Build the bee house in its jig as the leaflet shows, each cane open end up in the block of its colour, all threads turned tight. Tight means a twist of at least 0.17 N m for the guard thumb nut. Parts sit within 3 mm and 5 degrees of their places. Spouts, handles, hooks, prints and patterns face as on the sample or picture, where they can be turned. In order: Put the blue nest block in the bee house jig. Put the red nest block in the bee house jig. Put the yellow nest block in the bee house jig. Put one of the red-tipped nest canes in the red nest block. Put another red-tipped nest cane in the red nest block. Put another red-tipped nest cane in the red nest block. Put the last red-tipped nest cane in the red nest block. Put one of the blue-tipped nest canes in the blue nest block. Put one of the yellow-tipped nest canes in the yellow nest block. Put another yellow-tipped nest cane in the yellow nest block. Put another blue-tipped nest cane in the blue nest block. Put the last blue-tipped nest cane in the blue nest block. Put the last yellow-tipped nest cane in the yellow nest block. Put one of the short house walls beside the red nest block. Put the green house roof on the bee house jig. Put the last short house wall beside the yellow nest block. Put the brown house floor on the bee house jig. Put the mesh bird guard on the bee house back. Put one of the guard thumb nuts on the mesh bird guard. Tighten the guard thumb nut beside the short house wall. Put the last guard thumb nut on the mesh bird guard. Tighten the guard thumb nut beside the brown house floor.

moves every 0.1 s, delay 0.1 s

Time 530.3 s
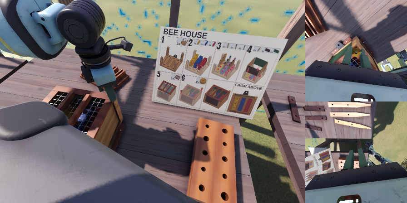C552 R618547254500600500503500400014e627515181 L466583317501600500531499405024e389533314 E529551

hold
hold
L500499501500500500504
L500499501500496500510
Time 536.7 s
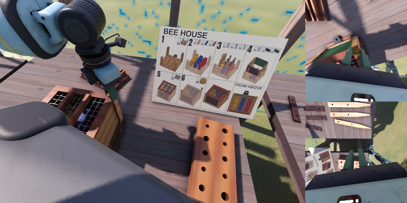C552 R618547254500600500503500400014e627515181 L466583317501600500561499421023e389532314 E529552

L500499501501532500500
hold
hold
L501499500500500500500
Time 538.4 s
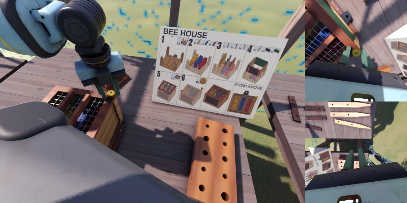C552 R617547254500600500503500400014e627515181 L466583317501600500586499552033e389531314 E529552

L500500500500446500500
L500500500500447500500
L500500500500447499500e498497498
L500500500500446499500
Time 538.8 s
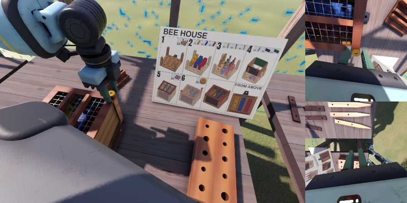C552 R618547254500600500503500400014e627515181 L466583317501600500523500597033e389531314 E529551

L500499500499446500500
L500500500499447500500
L500501500499446500500e499496499
L500500500500446500500
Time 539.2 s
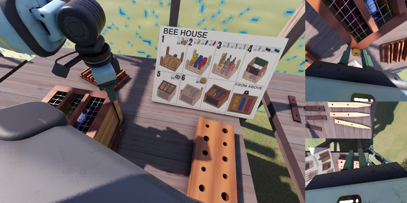C552 R617546254500600500503500400014e627515181 L466583317501600499437501578033e389529313 E529552

L500499500500446500500
L500500499499446500500
L500500500499447499500e500498499
L500500500500447499500
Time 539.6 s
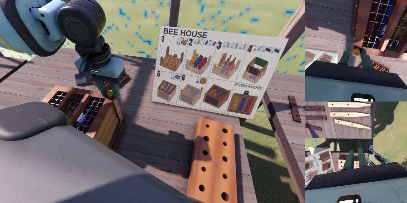C552 R617547254500600500503500400014e627515181 L466583317501600499402501518033e389529314 E529552

L500500500500446500500
L500501500499446500500e501499500
L500500501500446500500
L500500500500447500500
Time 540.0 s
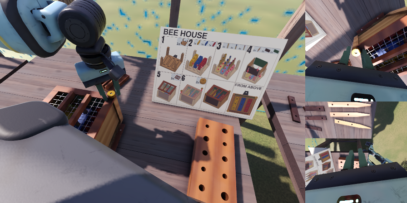C552 R618547254500600500503500400014e627515181 L466583317501600499419501441033e389529313 E529552

L500500500500450500500e498496499
L500500500500469500500
L500499500500489500500
hold
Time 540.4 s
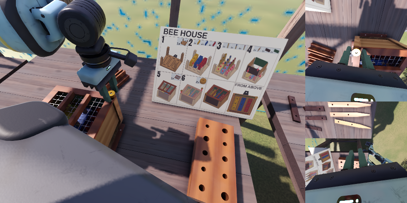C552 R618547254500600500503500400014e627515181 L466583317501600500464500407033e389528313 E529552

hold
L500500500500523500485
L500500500500545500500
L500500500500553500500
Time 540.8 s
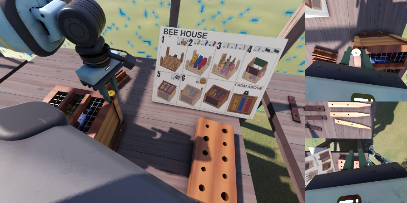C552 R618547254500600500503500400014e627515181 L466583317501600500436500423023e389529313 E529552

L500500500500553500500e501499500
L500500500501553500500
L499500500501554500500
L499500500500555500500
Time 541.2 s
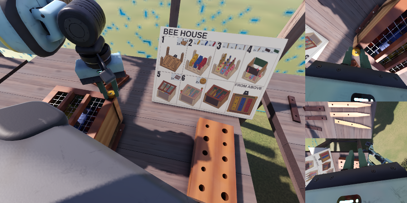C552 R618547254500600500503500400014e627515181 L466583317501600500402501482023e388529313 E529552

L499500500500552501500e499499500
L499500500501539501500
L499500500501525500500
L499500500500519500500
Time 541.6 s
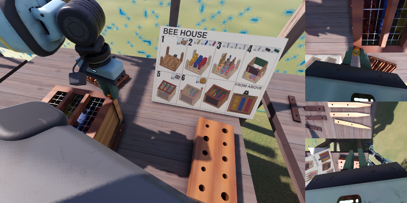C552 R617547254500600500503500400014e627515181 L466583317501600500411501546023e388529313 E529552

L499500500500518501500
L499500500500517501500
L499500500500520500500
L499500500500532500500
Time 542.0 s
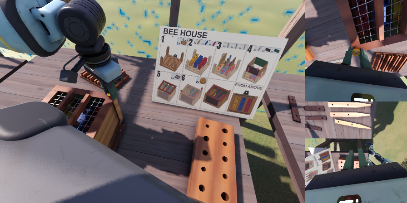C552 R617547254500600500503500400014e626515181 L466583317501600499430501572023e388530313 E529552

L499500500501546501500e499498500
L499500500501552501500
L499500500501553501500
L499500500501554501500
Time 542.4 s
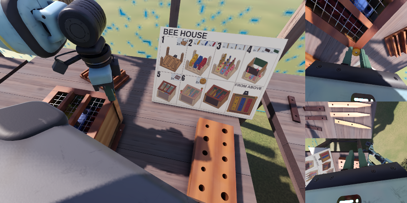C552 R618547254500600501503501400014e627515181 L466583317501600499486501599023e389530314 E529551

L499500500501554500500
L499500500501554500500e499500499
L499500500501554500500
L499500501501554501500
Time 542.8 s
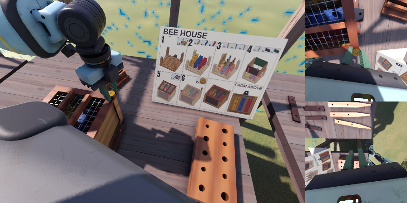C552 R618547254500600500503500400014e627515181 L466583317501600499562500578023e389531314 E529552

L499500501501554501500e499499500
L499500501501554500500
L499500501501554500500
L499500501501553500500
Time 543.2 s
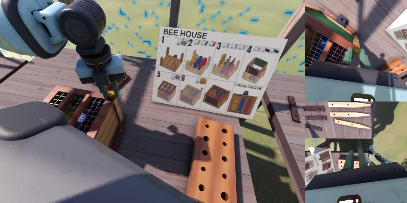C552 R618547254500600501503501400014e627515181 L466583317501600499600499498023e389532314 E529552

L499500501501553500500e499500499
L499500501501554500500
L500500501501554500500
L500500501501554500500
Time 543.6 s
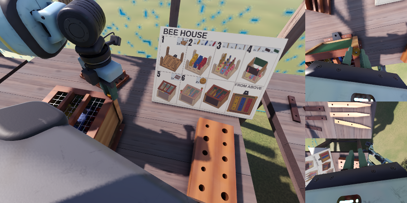C552 R618547254500600500503500400014e627515181 L466583317501600499568499427023e389533314 E529552

L500500500501550500500e501500500
L500500500501531500500
L500500500501512500500
hold
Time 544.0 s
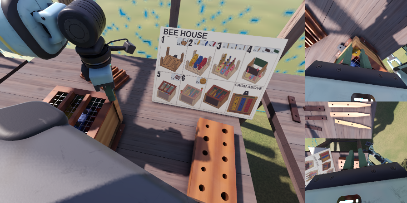C552 R618547254500600501503501400014e627515181 L466583317501600500527499404023e389533314 E529552

hold
L500500500500478500510
L500500500500456500500
L500500500500448500500e499496499
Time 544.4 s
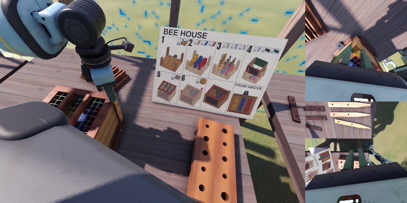C552 R618547254500600500503500400014e627515181 L466583317501600500555499417033e389533314 E529552

L500500500499448500500
L500499500499448500500
L500500500500448500500
L500500500500448500500e498497499
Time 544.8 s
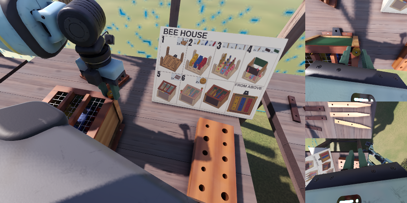C552 R618547254500600500503500400014e627515181 L466583317501600500598499480033e389532314 E529552

L500500500500448499500
L500500501500448499500
L500500500499448500500
L500500500499448500500e501497500
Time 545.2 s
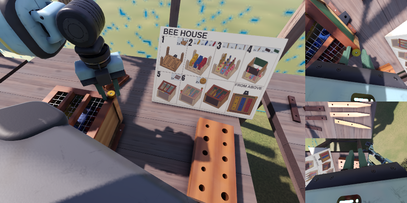C552 R618547254500600500503500400014e627515181 L466583317502600500589499546033e388532314 E529552

L500500500499448500500
L500500500499448500500
L500500500499448500500e501498500
L500500500500448500500
